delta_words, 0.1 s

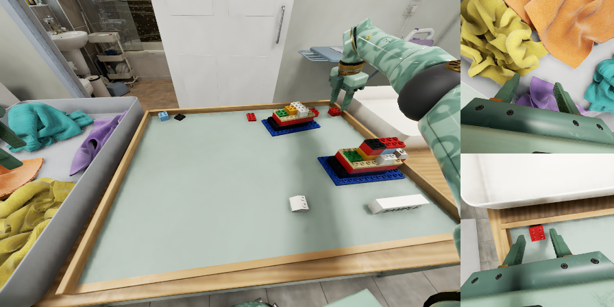R 417 292 548, 24 97 4, 20 0 -98, 49. L -469 238 233, 0 100 0, -62 0 78, 69. Base. Head -14 46. Camera 352, 0 72 69, 100 0 0

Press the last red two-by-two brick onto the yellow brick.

R down 14 away 1 close 4 L right 0 B500500500
